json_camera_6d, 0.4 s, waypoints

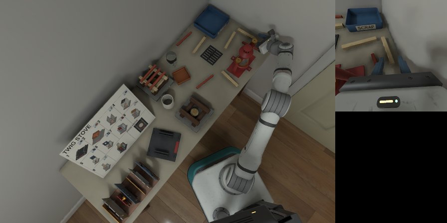R 500 -411 1427, -36 -51 78, 78 -62 -5, 40. Camera 1340, -9 -27 -96
{"arm": {"position": [0.500, -0.411, 1.427], "rotation": [-0.506, -0.595, -0.624, 0.785, -0.618, -0.048], "gripper": 0.040}}

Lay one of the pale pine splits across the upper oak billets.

{"arm": {"position": [0.492, -0.419, 1.446], "rotation": [-0.506, -0.592, -0.627, 0.785, -0.618, -0.049], "gripper": 0.040}}
